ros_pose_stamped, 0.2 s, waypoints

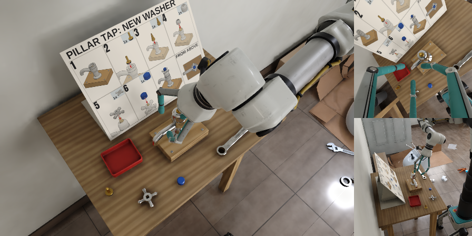R 491 -37 1024, 43 10 -89, -85 -29 -45, 53, tips 0 -33 199, 28 16 199, -29 17 200. Base. Camera 177 175 1633, 43 -31 -85, -59 -81 0
pose: {position: {x: 0.4905, y: -0.0370, z: 1.0240}, orientation: {x: -0.788, y: 0.571, z: -0.149, w: 0.175}}
gripper: {position: 0.0527}
thumb: {thumb_x: 0.0000, thumb_y: -0.0326, thumb_z: 0.1994}
index: {index_x: 0.0279, index_y: 0.0163, index_z: 0.1993}
middle: {middle_x: -0.0287, middle_y: 0.0168, middle_z: 0.1996}
base: {forward: 0.0000, left: 0.0000, turn_left: 0.000}

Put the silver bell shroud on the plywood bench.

pose: {position: {x: 0.5145, y: -0.0752, z: 1.0412}, orientation: {x: -0.773, y: 0.583, z: -0.160, w: 0.194}}
gripper: {position: 0.0528}
thumb: {thumb_x: 0.0000, thumb_y: -0.0322, thumb_z: 0.1994}
index: {index_x: 0.0272, index_y: 0.0165, index_z: 0.1992}
middle: {middle_x: -0.0289, middle_y: 0.0168, middle_z: 0.1996}
base: {forward: 0.0005, left: 0.0000, turn_left: 0.000}
